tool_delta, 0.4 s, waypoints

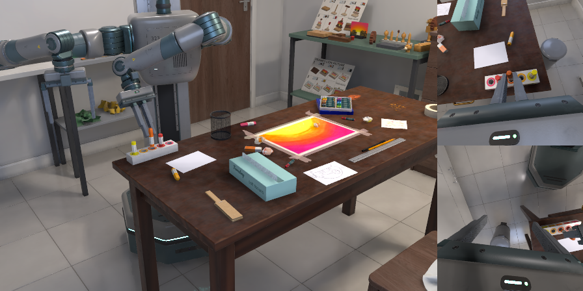R -517 518 1424, 0 100 0, 96 0 29, 128. L -263 598 1458, 35 82 -46, -80 0 -60, 16. Base. Camera 686, -1 41 91, 100 2 0

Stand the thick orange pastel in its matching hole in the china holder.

R500500500500500500500 L494499509500499500493 B499500500
